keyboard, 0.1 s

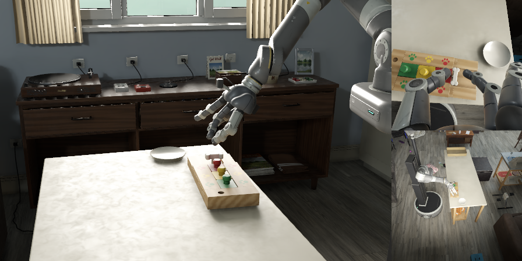R 60 438 1331, -58 80 -14, -27 -2 96, 28, tips 0 -26 176, 30 119 162, 0 25 178, -30 124 157. Base. Camera 563, 0 30 95, 100 0 0

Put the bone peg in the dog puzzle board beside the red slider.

> a4 r17 s1 k1 j2 z39 thumb 0 -4 0 middle 0 5 0
